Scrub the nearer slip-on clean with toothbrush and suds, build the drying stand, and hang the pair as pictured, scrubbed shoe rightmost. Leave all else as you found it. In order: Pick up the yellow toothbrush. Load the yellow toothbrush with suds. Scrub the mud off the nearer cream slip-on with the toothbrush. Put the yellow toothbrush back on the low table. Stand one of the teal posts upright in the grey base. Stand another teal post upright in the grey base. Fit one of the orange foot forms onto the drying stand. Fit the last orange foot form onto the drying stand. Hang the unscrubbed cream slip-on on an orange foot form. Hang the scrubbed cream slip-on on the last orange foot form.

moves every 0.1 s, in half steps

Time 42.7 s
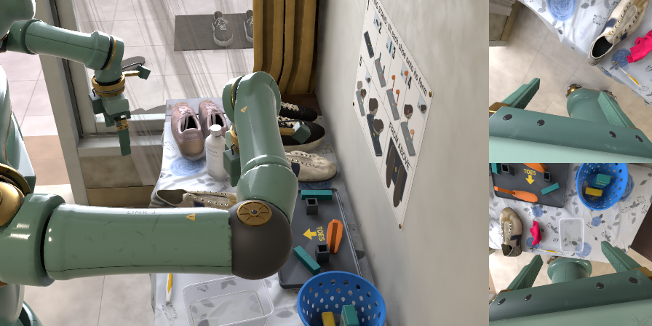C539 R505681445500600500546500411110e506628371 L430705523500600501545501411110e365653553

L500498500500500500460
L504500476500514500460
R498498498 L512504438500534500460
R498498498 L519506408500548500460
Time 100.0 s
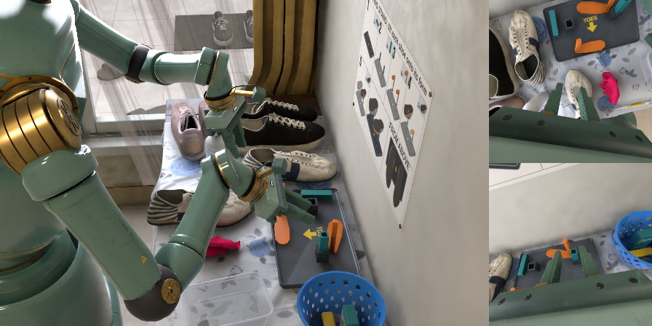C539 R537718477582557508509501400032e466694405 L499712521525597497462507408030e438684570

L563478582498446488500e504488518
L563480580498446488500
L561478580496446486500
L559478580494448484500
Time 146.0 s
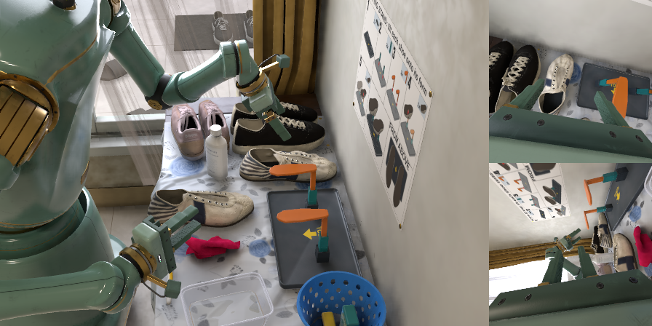C539 R481702456566496575507600499028e373695405 L526709544553584507509502400095e449706574

L509528582496500554500e544486474
L508538562496502556500e556472500
L508548538496502556500e566450550
L506554520496502556500e568434572
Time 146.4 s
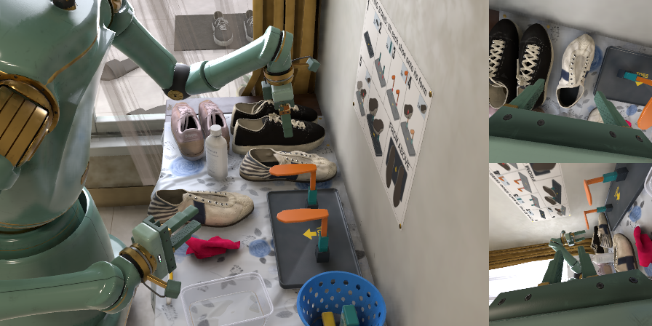C539 R481702456566496575507600499028e373695405 L529719558511599502506502400095e460700576

L500562502496500556500e566436544
L498562484496500552500e560448504
L498550478496500538500e546464486
L498532480496500524500e530476484
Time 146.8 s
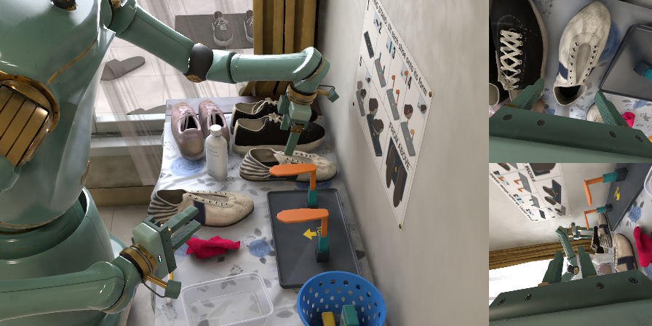C539 R481702456566496575507600499028e373695405 L529731555477597499506501400095e473689580

L498516488498500512500e516488490
hold
hold
hold
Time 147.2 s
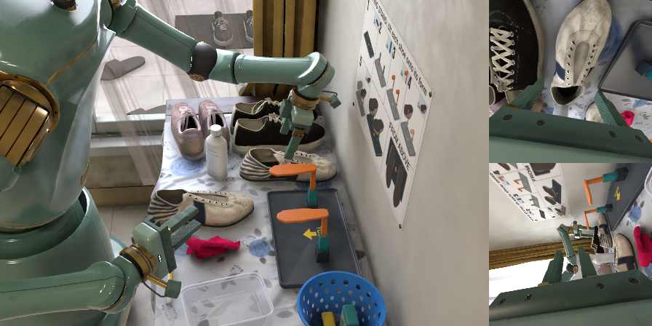C539 R481702456566496575507600499028e373696405 L528732554473596499506500400095e475687579

L500524500e494506498
L500552498500498498500e490512490
L498566498
L498564500
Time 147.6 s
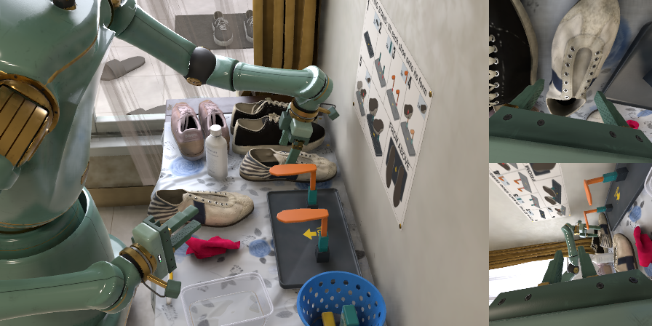C539 R481702456566496575507600499028e373695405 L528743554474596498506500400095e474689576

L498558500
L500548500
L500530498
L500516500
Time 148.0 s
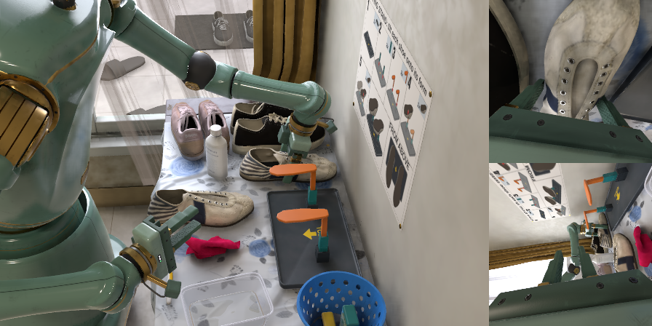C539 R481702456566496575507600499028e373695405 L528752554474596498507500400095e473690573

L500506500
hold
hold
L500498500500500500460
